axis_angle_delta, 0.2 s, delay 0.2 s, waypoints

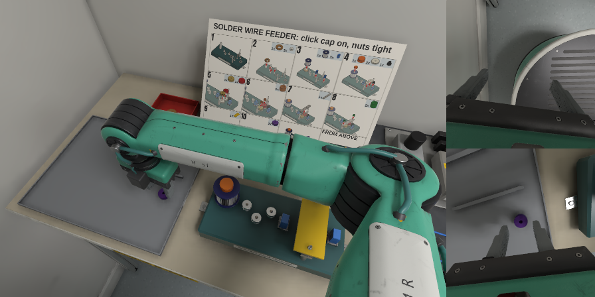R 502 33 908, 0 0 -100, -22 -98 0, 43. L 185 247 432, 16 -1 -99, -20 -98 -2, 110. Camera 262 -185 1434, 58 16 -80, 22 -97 -3

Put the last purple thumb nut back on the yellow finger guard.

right position: 0.0 0.1 -0.4; rotation: -0.01 0.01 1.00 7.0; gripper: 4.2
left position: 0.0 0.0 0.0; rotation: 0.83 0.02 0.56 0.1
